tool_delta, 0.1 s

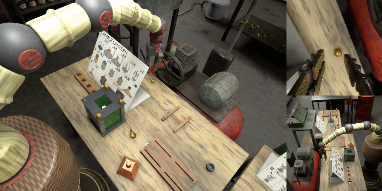R 97 749 788, -1 100 -1, 94 1 34, 40. Camera 863, 5 79 61, 100 -6 0

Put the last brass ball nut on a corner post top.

R487510533499501483500
